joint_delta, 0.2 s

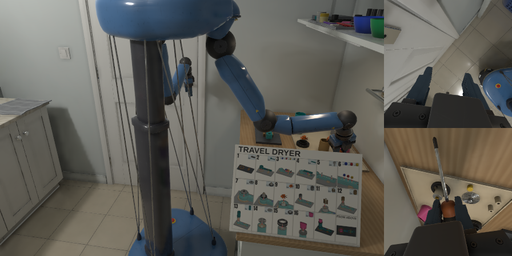R joints 49 27 73 23 -87 77, 518 -582 915, 44 10 -89, -76 57 -31, 26. L joints 28 12 110 -1 -106 -52, 488 431 977, 24 14 -96, -38 -90 -22, 58. Torso joints 738. Base. Camera -721 -939 1547, 61 67 -42, 74 -67 0

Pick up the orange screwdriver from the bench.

R466481525574511492474 L424515501502504481500 B500500500
